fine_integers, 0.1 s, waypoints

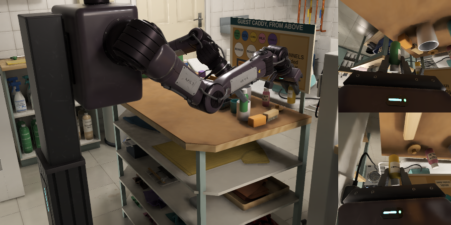R 785 -70 113, 62 15 -77, -23 97 0, 30. L 559 -51 124, 45 -46 -77, 71 70 0, 30. Base. Camera -278 -1011 528, 45 83 -34, 87 -49 -4
78460,-7017,11336,-2831,24314,1024,2987,55864,-5133,12356,9553,22833,-3514,2987,0,0,0

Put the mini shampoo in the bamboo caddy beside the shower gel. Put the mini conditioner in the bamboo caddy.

75379,-7090,15507,-2841,24308,999,2813,61503,752,15980,6258,23766,-2254,2741,-2,-46,0
